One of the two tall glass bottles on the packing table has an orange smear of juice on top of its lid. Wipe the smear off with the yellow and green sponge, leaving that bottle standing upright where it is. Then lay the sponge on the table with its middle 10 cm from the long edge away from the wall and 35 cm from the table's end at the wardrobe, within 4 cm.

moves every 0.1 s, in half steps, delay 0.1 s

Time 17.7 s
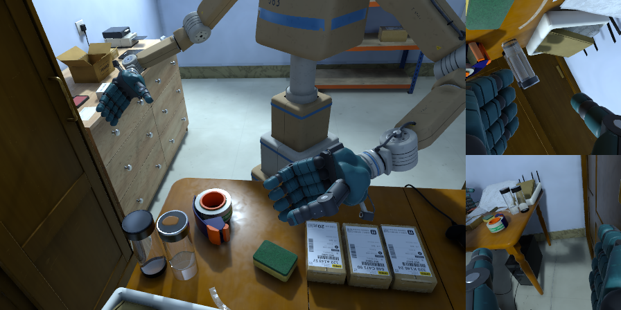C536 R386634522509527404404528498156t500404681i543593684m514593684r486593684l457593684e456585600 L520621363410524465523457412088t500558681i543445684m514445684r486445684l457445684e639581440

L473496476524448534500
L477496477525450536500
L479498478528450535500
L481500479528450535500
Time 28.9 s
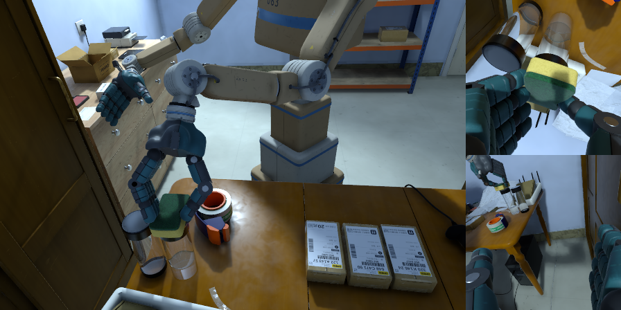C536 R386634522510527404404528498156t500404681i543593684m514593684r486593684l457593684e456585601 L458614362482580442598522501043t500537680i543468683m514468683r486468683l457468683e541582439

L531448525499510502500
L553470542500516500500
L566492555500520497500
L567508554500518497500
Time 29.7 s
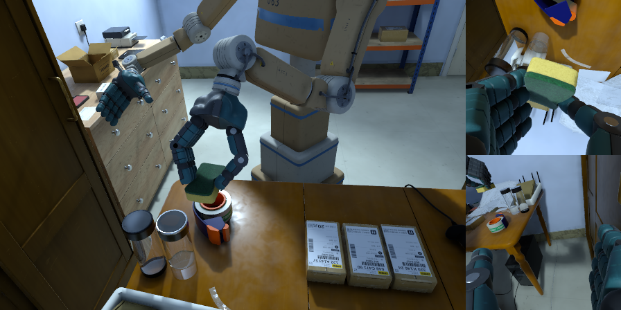C536 R386634523510527404404528498156t500404681i543593684m514593684r486593684l457593684e456585600 L477608379471579446596522481043t500537680i543468683m514468683r486468683l457468683e560597445

L509500505
hold
hold
L519504515500502500500
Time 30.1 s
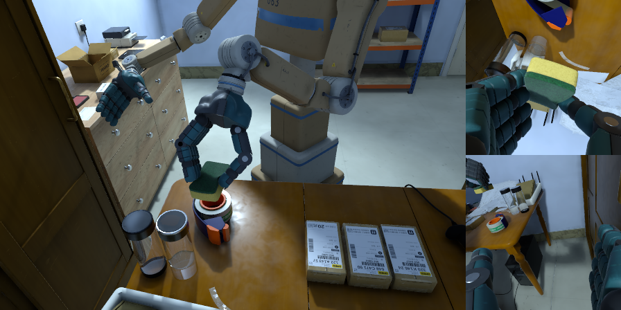C536 R386634522510527404404528498156t500404681i543593684m514593684r486593684l457593684e456585600 L478608380470579446595522480043t500537680i543468683m514468683r486468683l457468683e563598447

L538512533500506500500
L554522548500510500500
L562532554500514500500
L565544557500516500500
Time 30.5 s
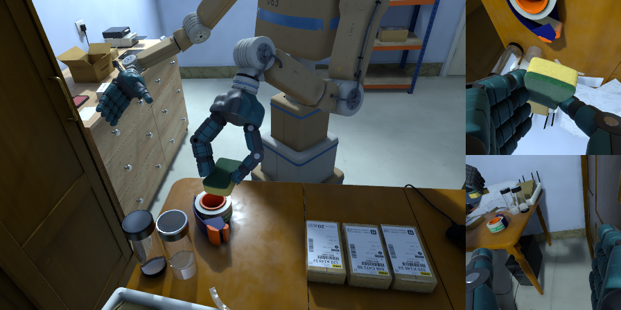C536 R386634523510527404404528498156t500404681i543593684m514593684r486593684l457593684e456585601 L487612388467579448594522474043t500537680i543468683m514468683r486468683l457468683e569603452

L565552557501518498500
L562558554501520498500
L558562549502522501500
L557566548502522501500
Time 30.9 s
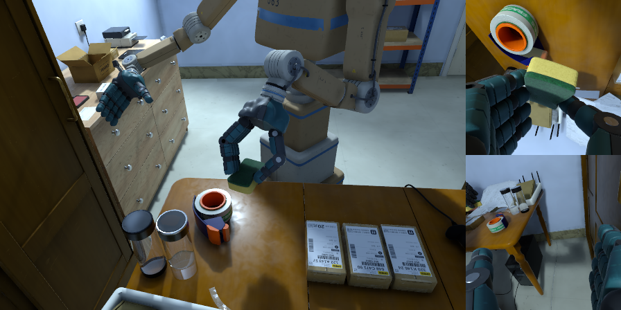C536 R386634523510527404404528498156t500404681i543593684m514593684r486593684l457593684e456585600 L500624401460579454589522461043t500537680i543468683m514468683r486468683l457468683e587610467

L555568546500520500500
L552572547500518500500
L549572544502516501500
L543572536501514498500
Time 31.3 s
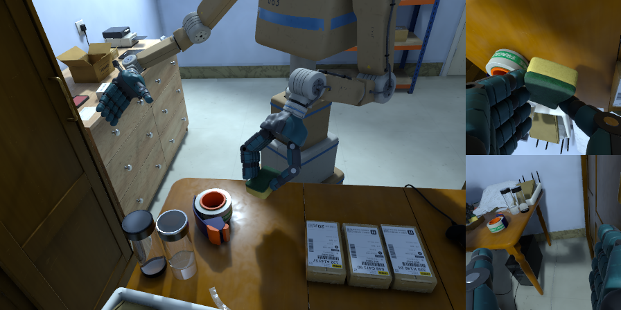C536 R386634523509527404404528498156t500404681i543593684m514593684r486593684l457593684e456585600 L512640412454579460582522448043t500537680i543468683m514468683r486468683l457468683e606611482

L536572529501510498500
L525564520
L517552514
L513538510
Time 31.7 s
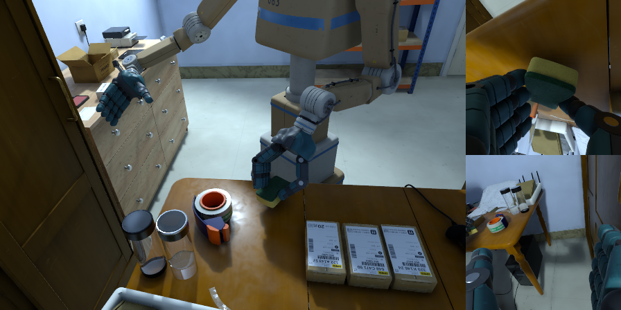C536 R386634523509527404404528498156t500404681i543593684m514593684r486593684l457593684e455584600 L518657418452579463579522443043t500537680i543468683m514468683r486468683l457468683e614609494

L509526507
L505512504
L503502500
hold
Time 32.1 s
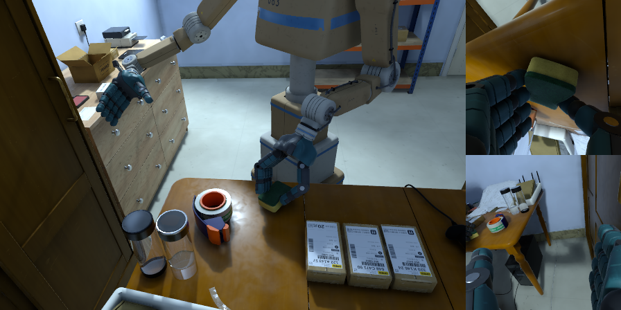C536 R386634522509527404404528498156t500404681i543593684m514593684r486593684l457593684e455585600 L519661419452579463579522443043t500537680i543468683m514468683r486468683l457468683e615609496

L503498500
hold
Lt500503500i500496500m500496500r500496500l500496500
Lt500513501i500485501m500485501r500485501l500485501
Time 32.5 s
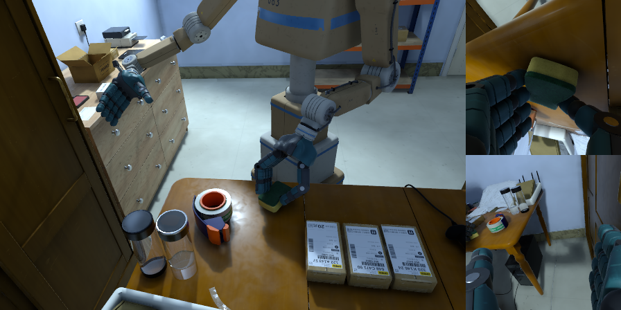C536 R386634523509527404404528498156t500404681i543593684m514593684r486593684l457593684e456585600 L519661419452580463579522443043t500537680i543468683m514468683r486468683l457468683e615609496

Lt500519500i500479500m500479500r500479500l500479500
Lt500518500i500483500m500481500r500483500l500483500
Lm500489500
Lt500507500i500496500m500496500r500496500l500496500
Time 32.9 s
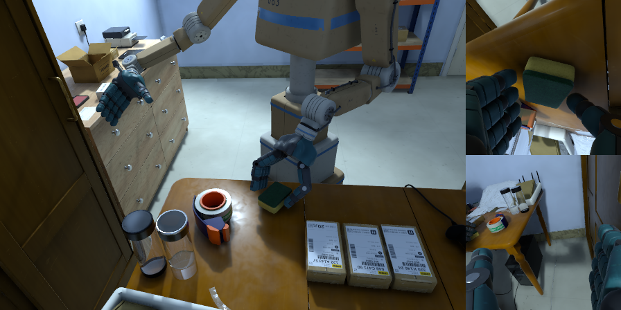C536 R386634523509527404404528498156t500404681i543593684m514593684r486593684l457593684e456584600 L519661419452580463579522443081t500554680i543447684m514447684r486447684l457447684e615609496

Lt500503500
L503494500t500503500i500498500m500498500r500498500l500498500
L506478502i500498500m500498500r500498500l500498500
L508460506i500498500m500498500r500498500l500498500
